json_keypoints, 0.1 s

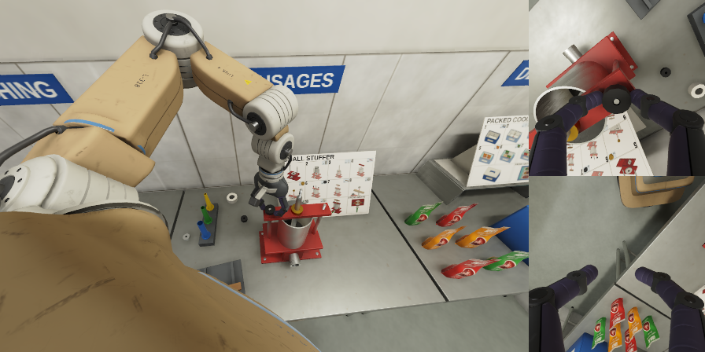R 292 -301 401, 0 0 -100, 17 99 0, 40, tips 0 -29 146, 0 28 146. L 316 237 285, 0 1 -100, -20 98 1, 27, tips 0 22 146, 0 -21 146. Base. Head 40 45. Camera 77 52 730, 54 46 -71, 65 -76 0
{"right": {"points": [292.1, -300.9, 520.8, 287.2, -330.4, 400.9, 297.1, -271.5, 400.8], "thumb": [0.0, -28.7, 145.6], "index": [0.0, 27.6, 146.4]}, "left": {"points": [316.1, 235.4, 405.5, 311.1, 259.3, 285.7, 320.4, 213.7, 285.3], "thumb": [0.0, 21.7, 145.7], "index": [0.0, -21.4, 145.9]}, "base": [0.0, 0.0, 0.000], "head": [0.706, 0.787]}

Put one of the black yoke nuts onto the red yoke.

{"right": {"points": [292.2, -300.8, 520.7, 287.3, -330.6, 400.8, 297.3, -271.4, 400.7], "thumb": [0.0, -29.0, 145.6], "index": [0.0, 28.0, 146.4]}, "left": {"points": [316.2, 235.9, 405.3, 319.9, 252.1, 285.5, 312.7, 222.1, 285.2], "thumb": [0.0, 12.7, 142.7], "index": [0.0, -8.4, 141.9]}, "base": [0.0, 0.1, 0.000], "head": [0.706, 0.788]}
